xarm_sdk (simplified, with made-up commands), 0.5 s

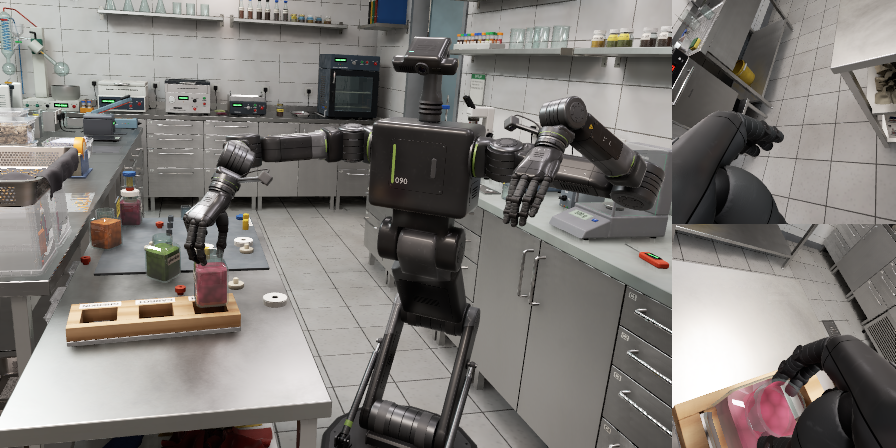R 631 -268 163, 1 2 -100, 99 -10 0, 43, tips 15 17 124, 25 76 125, 7 75 125, -10 43 56, -22 42 50. L 401 338 304, 0 0 -100, -97 25 0, 96, tips 15 12 123, 21 -106 124, 4 -106 125, -13 -107 122, -28 -104 102. Base. Camera 1628 513 585, -87 -42 -26, -45 89 5
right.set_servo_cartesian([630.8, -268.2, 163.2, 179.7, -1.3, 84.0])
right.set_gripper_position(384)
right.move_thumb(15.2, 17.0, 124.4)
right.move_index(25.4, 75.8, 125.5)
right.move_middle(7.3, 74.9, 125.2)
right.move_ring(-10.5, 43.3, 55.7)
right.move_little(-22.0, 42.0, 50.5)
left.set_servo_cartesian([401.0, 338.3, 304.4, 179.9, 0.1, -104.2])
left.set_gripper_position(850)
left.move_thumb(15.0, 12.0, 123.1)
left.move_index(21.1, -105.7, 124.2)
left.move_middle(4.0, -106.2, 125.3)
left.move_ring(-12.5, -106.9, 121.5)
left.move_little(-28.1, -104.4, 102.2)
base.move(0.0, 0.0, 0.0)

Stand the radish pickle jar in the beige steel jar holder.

right.set_servo_cartesian([631.8, -269.5, 150.1, 179.7, -0.8, 83.5])
right.set_gripper_position(255)
right.move_thumb(20.6, 62.2, 107.5)
right.move_index(21.3, 50.2, 118.7)
right.move_middle(5.9, 51.3, 116.3)
right.move_ring(-10.2, 42.7, 55.9)
right.move_little(-21.6, 42.0, 50.4)
left.set_servo_cartesian([400.5, 338.5, 304.5, 179.9, 0.1, -104.2])
base.move(-0.1, 0.1, 0.0)
